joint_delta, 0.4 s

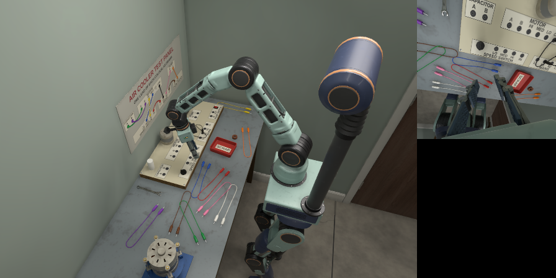R joints 11 35 13 100 -16 60 -19, 476 -49 187, -22 -12 -97, 49 -87 -1, 44. Torso joints 428. Base. Camera 89 813 1245, 24 -65 -72, -95 -32 -2

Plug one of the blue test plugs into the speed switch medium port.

R448546490488410548452500 B500500500
